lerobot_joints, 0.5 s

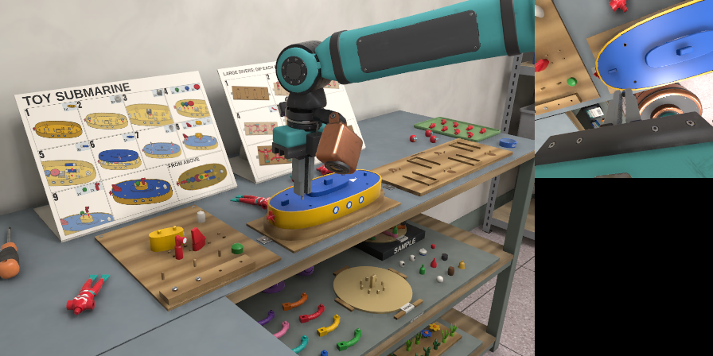R joints -1 0 105 1 74 -157, 649 14 102, 0 1 -100, -38 -92 -1, 7. Base. Camera 255 755 460, 50 -78 -38, -84 -54 -1
{"j1.pos": -1.2, "j2.pos": 0.0, "j3.pos": 105.3, "j4.pos": 0.5, "j5.pos": 74.4, "j6.pos": -156.6, "grip.pos": 7, "forward.pos": 0.0, "left.pos": 0.0, "turn_left.pos": 0.0}

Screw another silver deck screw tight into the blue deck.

{"j1.pos": 1.1, "j2.pos": -0.5, "j3.pos": 106.9, "j4.pos": 0.1, "j5.pos": 73.2, "j6.pos": -170.5, "grip.pos": 0, "forward.pos": -0.1, "left.pos": 0.1, "turn_left.pos": 0.0}
